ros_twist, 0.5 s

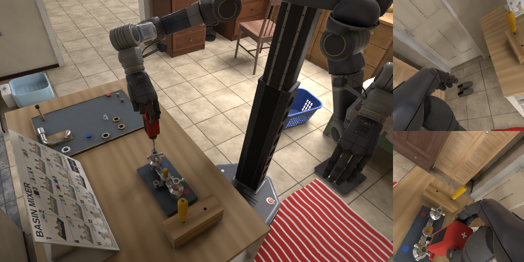R 516 -175 1146, -2 -1 -100, 41 91 -2, 35, tips 13 20 124, 24 70 125, 7 71 125, -10 43 56, -22 42 51. L 347 350 1166, 0 0 -100, -100 0 0, 96, tips 15 12 123, 21 -106 124, 4 -106 125, -13 -107 122, -28 -104 102. Base. Camera 937 320 1693, -58 -43 -70, -62 78 4

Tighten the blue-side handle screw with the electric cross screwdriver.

right_twist: {linear: {x: 0.001, y: -0.001, z: 0.000}, angular: {x: 0.00, y: 0.00, z: -0.40}}
right_gripper: {position: 0.020}
right_thumb: {thumb_x: 0.003, thumb_y: 0.002, thumb_z: 0.000}
right_index: {index_x: 0.000, index_y: 0.000, index_z: 0.000}
right_middle: {middle_x: 0.000, middle_y: 0.000, middle_z: 0.000}
right_ring: {ring_x: 0.000, ring_y: 0.000, ring_z: 0.000}
right_little: {little_x: 0.000, little_y: 0.000, little_z: 0.000}
left_twist: {linear: {x: 0.000, y: 0.000, z: 0.000}, angular: {x: 0.00, y: 0.00, z: 0.00}}
left_gripper: {position: 0.096}
left_thumb: {thumb_x: 0.000, thumb_y: 0.000, thumb_z: 0.000}
left_index: {index_x: 0.000, index_y: 0.000, index_z: 0.000}
left_middle: {middle_x: 0.000, middle_y: 0.000, middle_z: 0.000}
left_ring: {ring_x: 0.000, ring_y: 0.000, ring_z: 0.000}
left_little: {little_x: 0.000, little_y: 0.000, little_z: 0.000}
cmd_vel: {linear: {x: 0.000, y: 0.000}, angular: {z: 0.000}}
